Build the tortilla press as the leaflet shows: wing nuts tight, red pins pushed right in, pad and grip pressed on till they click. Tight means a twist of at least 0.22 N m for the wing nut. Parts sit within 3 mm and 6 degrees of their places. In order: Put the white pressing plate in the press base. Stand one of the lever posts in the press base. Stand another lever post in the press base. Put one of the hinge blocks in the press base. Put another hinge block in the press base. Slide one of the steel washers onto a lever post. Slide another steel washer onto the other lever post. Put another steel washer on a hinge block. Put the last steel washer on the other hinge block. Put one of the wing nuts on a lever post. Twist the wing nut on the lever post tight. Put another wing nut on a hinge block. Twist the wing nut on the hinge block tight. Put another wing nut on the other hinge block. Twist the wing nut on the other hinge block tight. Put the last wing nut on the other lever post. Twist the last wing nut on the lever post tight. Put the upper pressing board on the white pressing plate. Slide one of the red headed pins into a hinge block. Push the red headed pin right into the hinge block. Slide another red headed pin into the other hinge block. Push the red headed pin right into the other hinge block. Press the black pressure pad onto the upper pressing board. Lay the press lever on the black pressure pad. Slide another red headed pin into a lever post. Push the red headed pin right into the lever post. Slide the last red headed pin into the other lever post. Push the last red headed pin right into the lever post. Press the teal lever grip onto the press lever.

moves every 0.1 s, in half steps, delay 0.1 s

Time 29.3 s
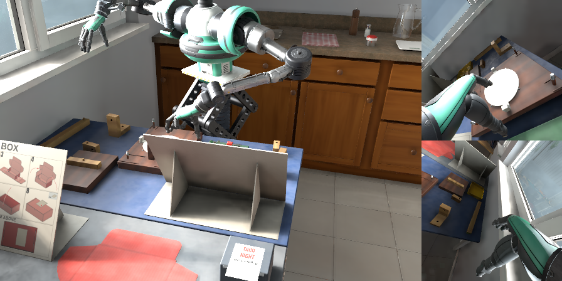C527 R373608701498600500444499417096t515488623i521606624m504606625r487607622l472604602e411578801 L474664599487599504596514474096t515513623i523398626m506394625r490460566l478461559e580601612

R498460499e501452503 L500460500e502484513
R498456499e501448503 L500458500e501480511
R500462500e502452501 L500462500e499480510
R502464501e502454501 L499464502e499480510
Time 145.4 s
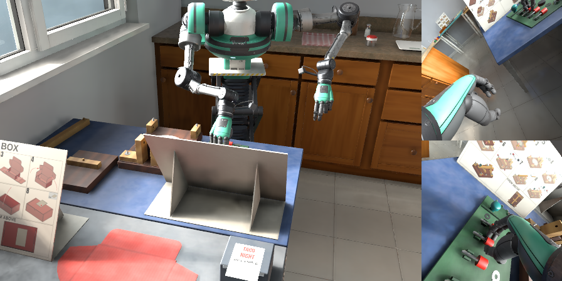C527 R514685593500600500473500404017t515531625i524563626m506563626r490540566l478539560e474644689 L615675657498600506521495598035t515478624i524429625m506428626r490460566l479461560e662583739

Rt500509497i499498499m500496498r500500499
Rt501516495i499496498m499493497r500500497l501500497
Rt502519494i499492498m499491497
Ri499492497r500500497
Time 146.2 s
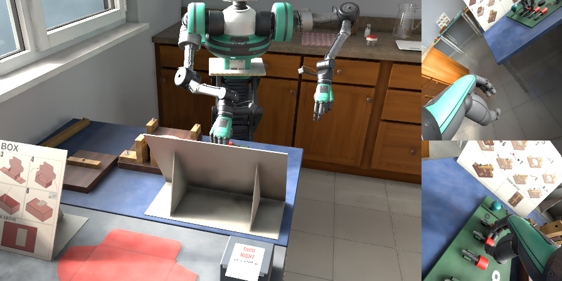C527 R514685594500600500473500404014t515533624i524562625m506562625r491540560l479539555e474644689 L615675657498600506521495598035t515478624i524429625m506428626r490460566l479461560e662583739

R498476506 L499476502
R497454509500496500500r500501498l500501498 L499454502
R490428524500488500500e460492499 L497446501
R486410540500482500500e446492503 L498450499
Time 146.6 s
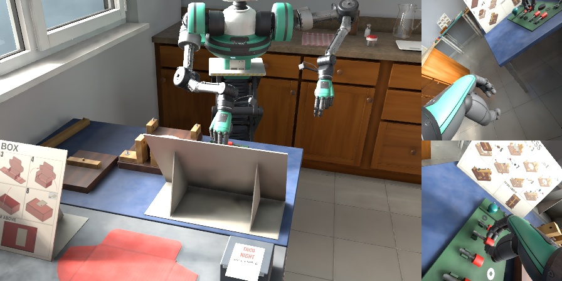C527 R513676596500600500477500403014t515533624i524563625m507562625r491541558l479540552e470644690 L615667657498600506521495598035t515478624i524429625m506428626r490460566l479461560e661576741

R482404551500478500500r499501499l500501499e444496508 L500466500
R482404559500474500500e444494510 L500482500
R478406562502470501500e440484509 L500492500
R478408564502468501500r500501499l500501499e444480508
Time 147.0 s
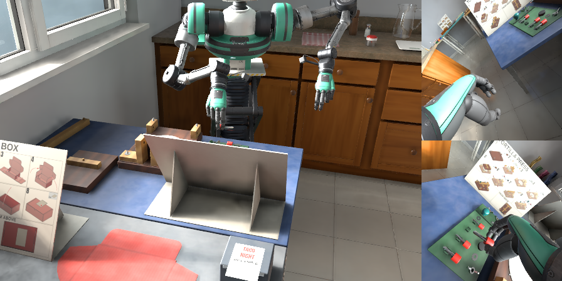C527 R509656608500600499495499400014t515533624i524563625m507562625r490541557l478541552e457642692 L614662657498600506522495597035t515478624i524429625m506428626r490460566l479461560e660573742

R477412566503470499500e451482508
R478422564503470499500
R482440553502474501500
R487462538502482501500
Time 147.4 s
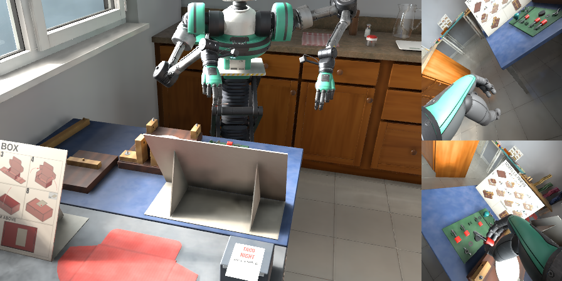C527 R504640621500600498516499401014t515533624i524563625m507562625r490542556l478542551e448639694 L615662657498600506522495598035t515478624i524429625m506428626r490460566l479461560e660573742

R492484523502490501500
R496498511503494499500
hold
R499502502
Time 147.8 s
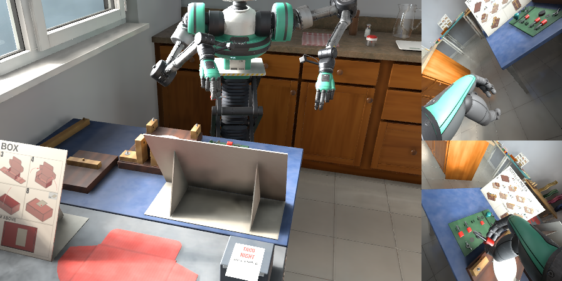C527 R503638624500600499521499402014t515533624i524563625m507562625r490542556l478542551e446639695 L615662657498600506522494598035t515478624i524429625m506428626r490460566l479461560e660573742

hold
hold
hold
B503498494
B508495484
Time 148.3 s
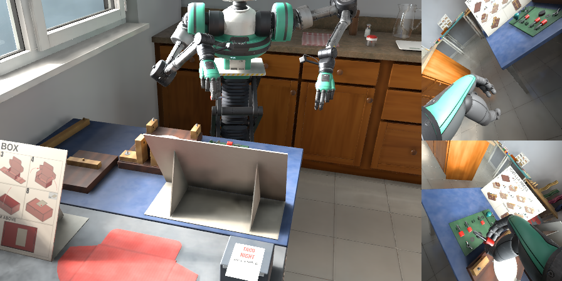C527 R503638625500600500521500402014t515533624i524563625m507562625r490542556l478542551e445639695 L615662657498600506522495597035t515478624i524429625m506428626r490460566l479461560e660573741

R497500497 B514492473
B519489462
B524485452
B528482443
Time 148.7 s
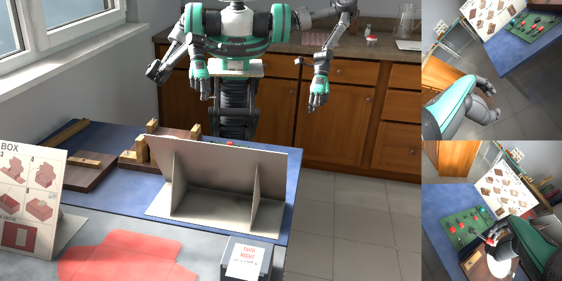C527 R487638621500600500512500401014t515533624i524563625m507562625r490542556l478542551e435639697 L601662643499600506531495595035t515478624i524429625m506428626r490460566l479461560e653573720

B531480435
B534478429
B537476425
B538475422
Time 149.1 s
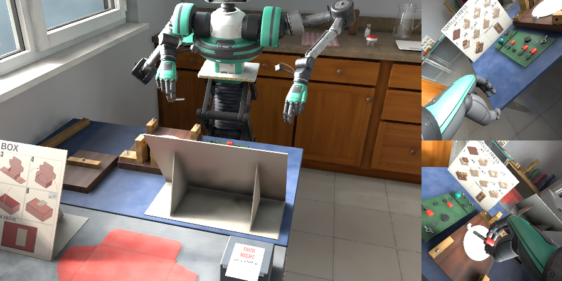C527 R452638620500600500492500400014t515533624i524563625m507562625r490542556l478542551e415639705 L568662619500600506549495587035t515478624i524429625m506428626r490460566l479461560e633573682

B538475420
B538475421
B537475424
B535477428
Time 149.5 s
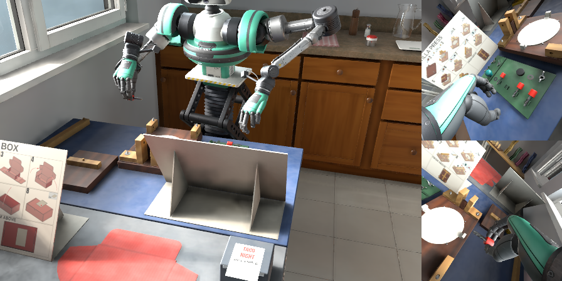C527 R411638627500600500469500405014t515533624i524563625m507562625r490542556l478542551e396639718 L524662598502600506568494573035t515478624i524429625m506428626r490460566l479461560e602573645

B533479434
B529482441
B524485450
R504498501499500502500 B520488460
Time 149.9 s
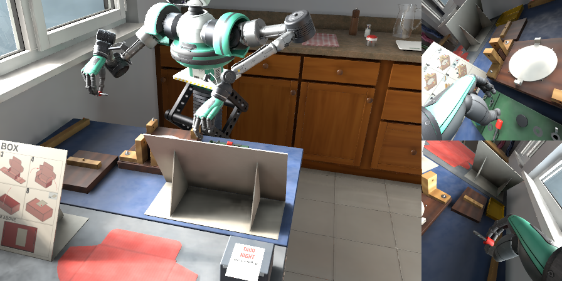C527 R380639639500600500452500413014t515533624i524563625m507562625r490542556l478542551e383639731 L485663590503600506581494559035t515478624i524429625m506428626r490460566l479461560e573573622

R506496502 B515491470
B509495481
hold
Rt501516495r500501500
